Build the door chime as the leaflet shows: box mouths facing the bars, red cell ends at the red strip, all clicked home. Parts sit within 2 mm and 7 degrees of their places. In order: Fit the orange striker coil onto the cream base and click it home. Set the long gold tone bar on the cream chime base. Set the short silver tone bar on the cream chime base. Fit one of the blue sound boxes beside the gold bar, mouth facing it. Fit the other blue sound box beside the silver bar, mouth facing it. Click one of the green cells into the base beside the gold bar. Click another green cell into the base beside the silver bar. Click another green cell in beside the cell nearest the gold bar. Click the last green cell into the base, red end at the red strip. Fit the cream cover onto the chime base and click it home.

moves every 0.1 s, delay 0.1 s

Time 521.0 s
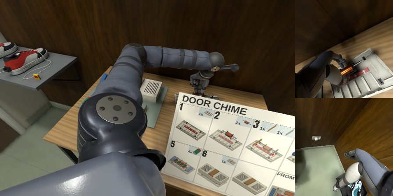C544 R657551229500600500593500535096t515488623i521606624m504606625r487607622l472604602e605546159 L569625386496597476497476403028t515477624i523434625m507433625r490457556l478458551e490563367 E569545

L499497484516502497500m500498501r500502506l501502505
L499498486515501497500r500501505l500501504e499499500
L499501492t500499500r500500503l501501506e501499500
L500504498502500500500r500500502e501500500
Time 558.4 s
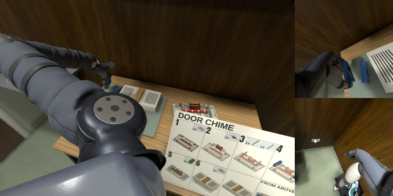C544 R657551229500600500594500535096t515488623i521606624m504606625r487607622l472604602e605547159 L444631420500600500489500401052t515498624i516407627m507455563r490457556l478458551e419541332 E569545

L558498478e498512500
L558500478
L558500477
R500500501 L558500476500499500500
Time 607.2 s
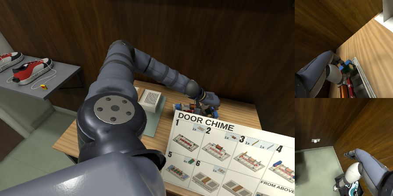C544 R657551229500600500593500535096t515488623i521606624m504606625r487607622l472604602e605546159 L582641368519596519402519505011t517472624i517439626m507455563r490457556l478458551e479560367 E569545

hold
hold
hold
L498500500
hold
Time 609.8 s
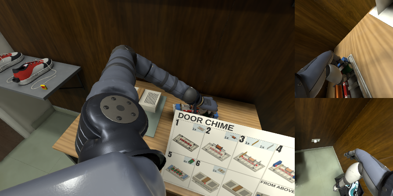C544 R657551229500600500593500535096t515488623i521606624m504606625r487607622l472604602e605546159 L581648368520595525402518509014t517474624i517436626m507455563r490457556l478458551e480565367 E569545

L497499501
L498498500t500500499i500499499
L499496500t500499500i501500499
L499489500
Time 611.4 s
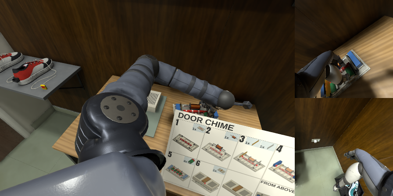C544 R657551229500600500593500535096t515488623i521606624m504606625r487607622l472604602e605546159 L581642368499600501485501401015t515474624i515432625m506457574r490460566l479461560e501572364 E569545

L501506500
L500509500
L500511500
L499512500
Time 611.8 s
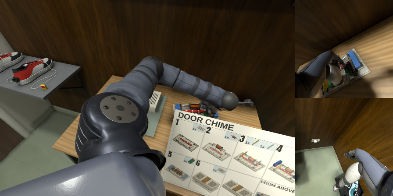C544 R657551229500600500593500535096t515488623i521606624m504606625r487607622l472604602e605546159 L582645368500600501495501400015t515474624i516432625m506457574r490460566l479461560e506574363 E569545

L499513500
L499511500t500496499i500505499m500500499r500500499l500500499
L498509500499500500500t500493499i500506499m500500497r500500497l500500497
L498504500
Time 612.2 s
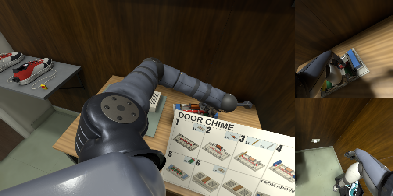C544 R657551229500600500593500535096t515488623i521606624m504606625r487607622l472604602e606546159 L582646369501600501495501400015t515475624i515433625m506457572r490460565l479461558e506574363 E569545

L498496500i501506499m500500497r500500497l500500497
L499488500m500500497r500499497
L500480500t499503501i499495501m500500502r500500502l500500502
L500482500t500506501m500500502r500500502l500500502
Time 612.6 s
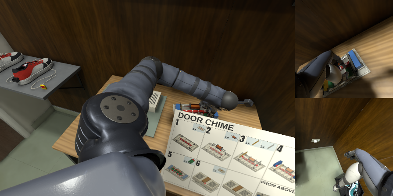C544 R657551229500600500593500535096t515488623i521606624m504606625r487607622l472604602e605546158 L581643368500600500495500400006t515469623i516438624m506457569r490459561l478461556e504573362 E569545

L500488500t500505501i499495501m500500502
L500494500m500500502r500500502l500500502
hold
Lm500500502r500500502
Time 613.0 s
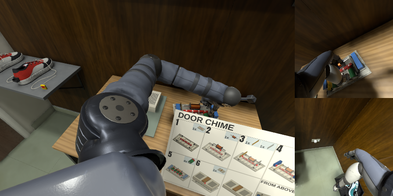C544 R657551229500600500593500535096t515488623i521606624m504606625r487607622l472604602e605546159 L581638368500600500495500400015t515474625i515432625m506457573r490460565l478461559e504572363 E569545

hold
L500499499500501500500t500504500i500496500l501500500
L498492499500502500500t500508500i500492500
L494486501500504499500
L481487502500513498500
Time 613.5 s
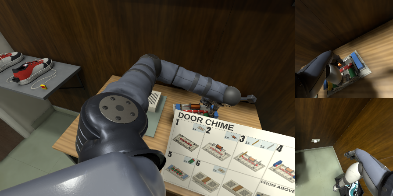C544 R657551229500600500593500535096t515488623i521606624m504606625r487607622l472604602e605546159 L581637368500600500494500400021t515478625i515428625m506457574r490460566l479461560e503571364 E569545

L467493503499522497500
L457497503499528496500
L454499503498531496500
L453500502497532496500
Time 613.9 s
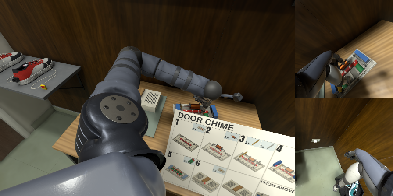C544 R657551229500600500593500535096t515488623i521606624m504606625r487607622l472604602e605546159 L567633369505600498460501408027t515482625i515424625m506457574r490460566l479461560e475562366 E569545

L454500502497533496500
L454501502496533497500
R500500499 L455501503496531497500
L465499503497524497500
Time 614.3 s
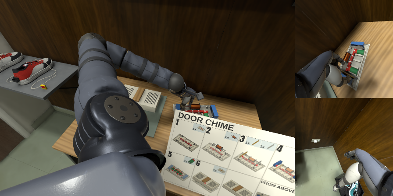C544 R657551229500600500593500535096t515488623i521606624m504606625r487607622l472604602e605546159 L547633370506599491422499438027t515482625i515424625m506457574r490460566l479461560e450548360 E569545

R500500501 L476499503498516498500
L482500502498513499500
L483501502498512500500
L483500503498512500500e493494495
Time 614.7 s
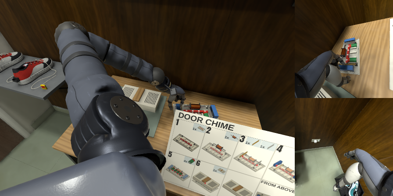C544 R657551229500600500594500535096t515488623i521606624m504606625r487607622l472604602e605546159 L536633371506599486409500459027t515482625i515424625m506457574r490460566l479461560e446540356 E569545

L481500503498513499500e487502493
L479500502498514499500e483509491
L478500501498515499500
L479500501498516499500
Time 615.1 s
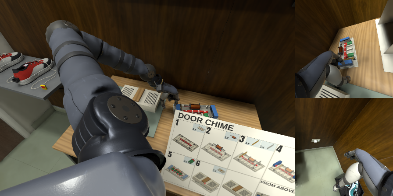C544 R657551229500600500593500535096t515488623i521606624m504606625r487607622l472604602e605546159 L528633372504598483403500477027t515482625i515424625m506457574r490460566l479461560e439543353 E569545

L472500501497517500500
R500500499 L457500502497519500500
L445500503498517500500
L440500503498512500500
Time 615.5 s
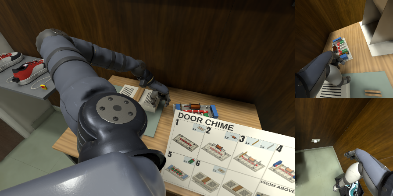C544 R657551229500600500593500535096t515488623i521606624m504606625r487607622l472604602e605546158 L512633372500598479400500503027t515482625i515424625m506457574r490460566l479461560e431546347 E569545

L439500503498508500500
L440500504499506500500
L440500504500505501500
L440500504499505501500
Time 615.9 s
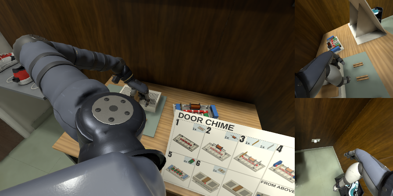C544 R657551229500600500593500536096t515488623i521606624m504606625r487607622l472604602e605546159 L489633374498597477401501513027t515482625i515424625m506457574r490460566l479461560e425546340 E569545

L440501503499505501500
L440500503499505501500
L439500503499506501500
L440500504499506501500
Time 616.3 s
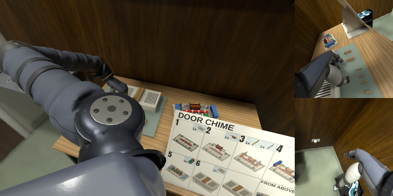C544 R657551229500600500593500535096t515488623i521606624m504606625r487607622l472604602e605546159 L460633375495597477402501522027t515482625i515424625m506457574r490460566l479461560e418547332 E569545

L441501504499505501500
L441501504499505501500
Re500501500 L446504504499505501500e501518502
L458512503499504501500e505521506
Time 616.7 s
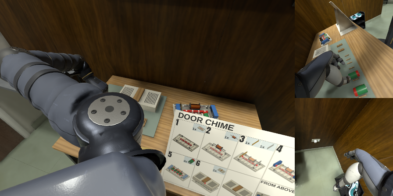C544 R657551229500600500593500535096t515488623i521606624m504606625r487607622l472604602e605546159 L437633377494597476404501528027t515482625i515424625m506457574r490460566l479461560e417550331 E569545

L474516502500503501500e506517508
L490514502e504513505
L499510501e501511500
L501505500e500507499
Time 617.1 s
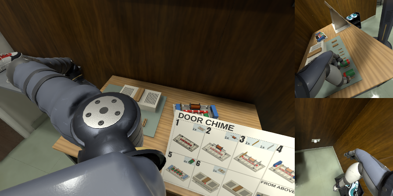C544 R657551229500600500594500535096t515488623i521606624m504606625r487607622l472604602e605546158 L425639378492597476405501532027t515482625i515424625m506457574r490460566l479461560e419559333 E569545

Le499505498
hold
L499500500
hold
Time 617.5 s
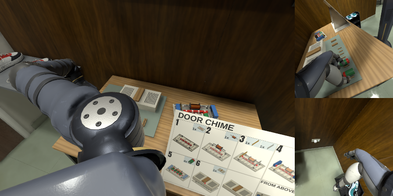C544 R657551229500600500593500535096t515488623i521606624m504606625r487607622l472604602e605546159 L425640378492597476405500532027t515482625i515424625m506457574r490460566l479461560e419561333 E569545

hold
R500500500
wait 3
L501500500
hold
L501500500
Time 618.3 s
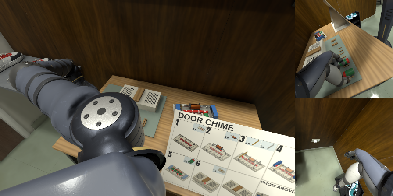C544 R657551229500600500594500535096t515488623i521606624m504606625r487607622l472604602e605546159 L425640378492597476405500532027t515482625i515424625m506457574r490460566l479461560e419561333 E569545

hold
hold
L500508500500499500500t500495500i500503500
L500516499t500493500i500505500
L500518499i500505500
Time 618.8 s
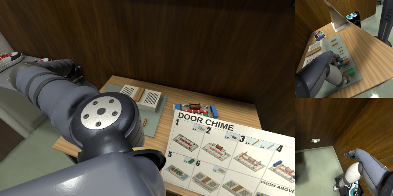C544 R657551229500600500593500535096t515488623i521606624m504606625r487607622l472604602e605546159 L425642378492597476405500532026t515481625i515425625m506457574r490460566l479461560e419562333 E569545

L499516500t500495500i500505500e503519501
L500512500t500496500i500505500
L500508500t500496500i500505500
R500500499 L500504500t500498500i500505500
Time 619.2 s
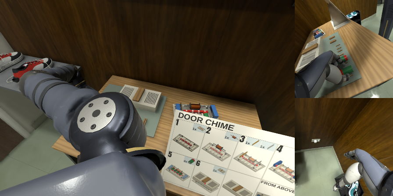C544 R657551229500600500593500535096t515488623i521606624m504606625r487607622l472604602e605546159 L425648378492597476405500531015t515474625i515431625m506457574r490460566l479461560e420568333 E569545

Lt500501500i500505500
Li500505500
Li500506500
Lt500498500i500502500
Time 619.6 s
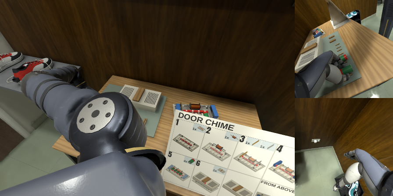C544 R657551229500600500593500536096t515488623i521606624m504606625r487607622l472604602e605546159 L425650378492597476405500532013t515475625i516436626m506457574r490460566l479461560e421569333 E569545

Lt500489497i501508497m500500499r500500499l500500499
Lt501481495i502515494m500500497r500500497l500500497
Lt502476493i504520492
Lm500500497r500500497l501500497
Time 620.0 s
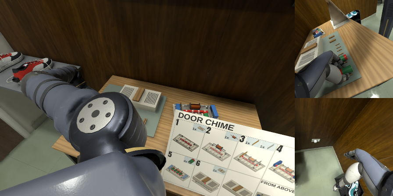C544 R657551229500600500593500535096t515488623i521606624m504606625r487607622l472604602e605546159 L425650378492597476405500531010t515473624i516439625m506457571r490460563l479461557e421569333 E569545

Li503520492m500500497r500500497
L500497499499500500500m500500497l501499498
L500494499m500500497r500500497l500500498
L500487500
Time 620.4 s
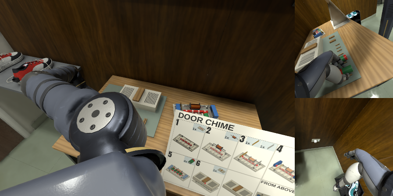C544 R657551229500600500593500535096t515488623i521606624m504606625r487607622l472604602e605546159 L425649378492597475405500531010t515473625i515439625m506457568r490460561l479460555e421569333 E569545

L501480500m500500497r500499497l500500498
R500499500 L505468499
L513460499500499500500m500500497r500499498l500499498
L532468498500498500500e491475490
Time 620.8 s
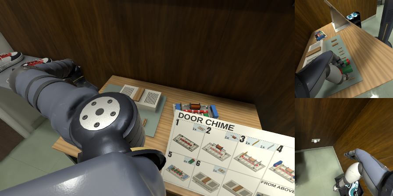C544 R657551229500600500593500535096t515488623i521606624m504606625r487607622l472604602e605546159 L428636378492597475405500531010t515473625i515439625m506456565r490459557l479460552e417560330 E569545

L550483497500497500500
R501501500 L561494497500497500500m500499499r499499499l500499499
L563498498500496499500
L562499497500496499500
